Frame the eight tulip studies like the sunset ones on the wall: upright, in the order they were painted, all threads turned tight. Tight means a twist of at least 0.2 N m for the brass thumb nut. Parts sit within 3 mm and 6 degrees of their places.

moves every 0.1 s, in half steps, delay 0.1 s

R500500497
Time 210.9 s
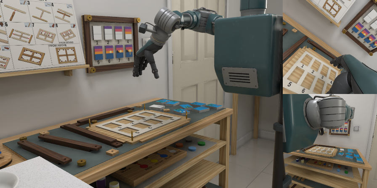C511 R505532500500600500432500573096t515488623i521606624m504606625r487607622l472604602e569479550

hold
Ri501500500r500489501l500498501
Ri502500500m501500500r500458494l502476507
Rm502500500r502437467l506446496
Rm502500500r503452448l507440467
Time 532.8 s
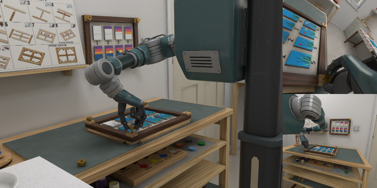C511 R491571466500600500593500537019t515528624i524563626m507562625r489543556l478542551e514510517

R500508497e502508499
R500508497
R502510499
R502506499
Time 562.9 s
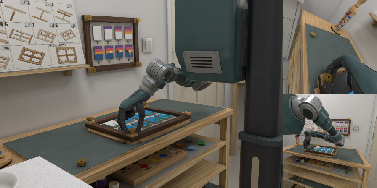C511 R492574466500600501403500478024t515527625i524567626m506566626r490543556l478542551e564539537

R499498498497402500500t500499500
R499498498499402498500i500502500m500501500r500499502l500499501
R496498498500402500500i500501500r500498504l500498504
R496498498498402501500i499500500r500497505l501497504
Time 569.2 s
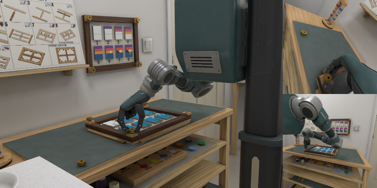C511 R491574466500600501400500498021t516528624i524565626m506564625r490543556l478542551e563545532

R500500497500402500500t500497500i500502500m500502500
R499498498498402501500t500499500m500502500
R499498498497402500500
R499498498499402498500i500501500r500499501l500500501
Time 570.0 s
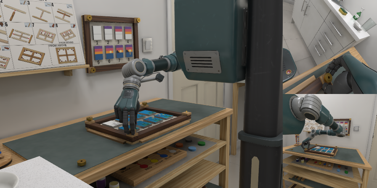C511 R491575466500600501485500401027t515526624i524568626m506568625r490541559l479540554e552520544

R500498497500402500500r500500503l500500502
R500500497500402500500r500500502
R500500497502402499500r500500502
R499500496502402499500l500500502
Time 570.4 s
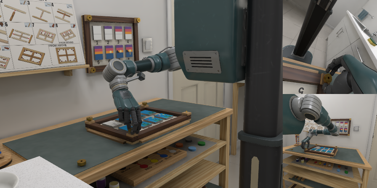C511 R491574466500600499553500415028t515525624i524568626m506568625r490541564l478540557e537519536

R500500497501402502500r500499501e431478449
R500500497501404502500r500499501
R499500498503404500500l501500501e440464452
R500500497502404499500
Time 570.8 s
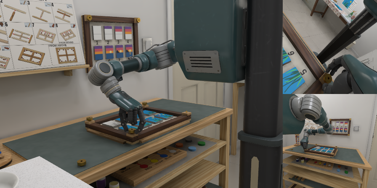C511 R491574466500600499595500470028t515525624i524568626m506568625r490540565l478540559e522515525

R500500497502414499500l501499501e465488461
R502500496500430500500e484516472
R502500499500460500500
R502500499500486500500
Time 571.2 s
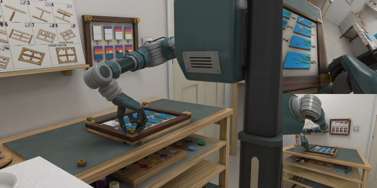C511 R491574466500600500595500531028t515525624i524568626m506568625r490540566l479539560e515513517

hold
hold
Rt500502500i500496500m500498500
Rt500504500i500494500m500495500
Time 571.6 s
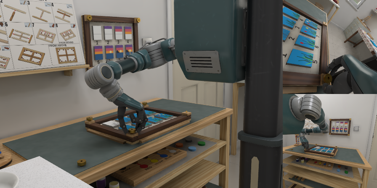C511 R491574466500600500593500537028t515525624i524568626m506568625r490540566l479539560e515514517

Ri500494500
Rt499504500i499494499m500495500
Rt499499500i499499499m500495500
Rt500503499i499496499m500499499
Rt501511497i499494498m500497498r500501498l500500498
Rt501513497i499493498m500496498r500500497
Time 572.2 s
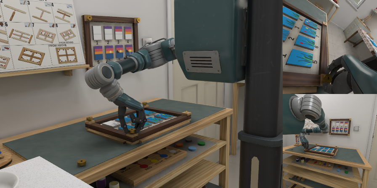C511 R491574466500600500593500537020t515528624i524563626m506563625r490540566l479539560e515514517

R500498497500506500500i499493498r500500497l501500497
R500498497500540500500m500495498r500500497
R500500497500576500500r500500497l501501497e521498529
R502500499500596500500i499492498r500500497e523472542
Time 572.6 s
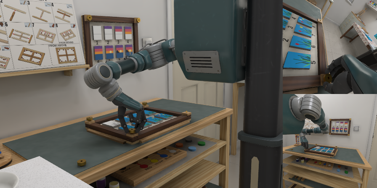C511 R491574466500600500598500519018t515530624i524563626m506563625r490540562l479539556e516515518

R500498497501600502500
R500498497500602500500t502511497r500501497l500500498
R502500499498602501500t503512497m499494498l500500498
R500500500500600500500l500500498
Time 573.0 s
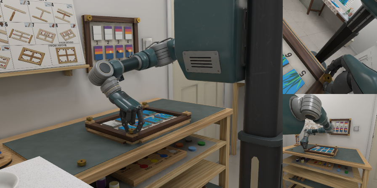C511 R491574466500600500586500448018t515529624i525562626m507563625r490541559l479540553e523513527

R502500499500600500500r499501498l500501498
R500500497500600500500t502513496i498492497
R502500499498600501500t502514496i498491497m500493497r500501499e583506546
R502500499498600501500t503516495r500502499l500501499
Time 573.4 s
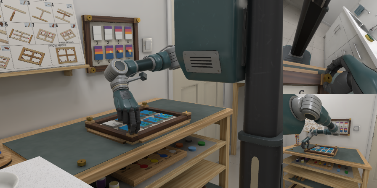C511 R491574466501600500530500405018t515530624i525562625m506563625r490542556l479541551e539518538

R500500497500600500500i498491497
R500500497500598500500l500501500
R500500497500596500500e569544507
R500500497500596500500t503514496e565570490
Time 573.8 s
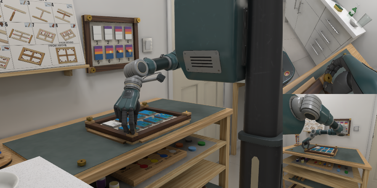C511 R491574466500600500460500408017t515530624i525562626m506563625r490543556l478542551e554518545

R500500497500598500500t503516495i498490497
R500500497501598502500
R500500497503600500500
R500500497502602499500
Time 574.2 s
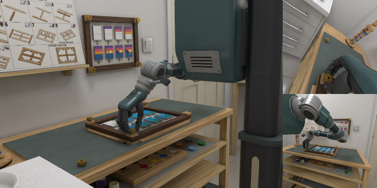C511 R491574466500600499411499455017t515530624i525562626m506563625r490543556l478542551e565532542

R500500497500602500500
R500500497503592500500
R500500497503578500500
R500500497502550499500
